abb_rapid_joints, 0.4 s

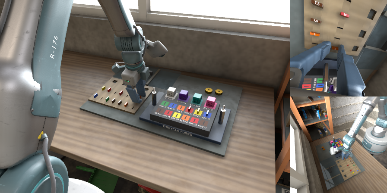R joints -11 37 109 -6 23 107, 590 93 35, 19 -1 -98, 98 -1 19, 23. Torso joints 144. Base. Camera -29 -254 559, 71 37 -60, 44 -90 -4
MoveAbsJ [-10.5,37.1,109.0,-6.2,23.0,106.6], vmax, fine, tool0;
g_MoveTo 23.2;
Set_torso [144.2];
Set_base [0.0,0.0,0.0];

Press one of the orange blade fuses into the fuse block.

MoveAbsJ [-10.5,37.6,109.2,-6.2,22.4,106.1], vmax, fine, tool0;
g_MoveTo 1.0;
Set_base [0.0,-0.2,0.0];
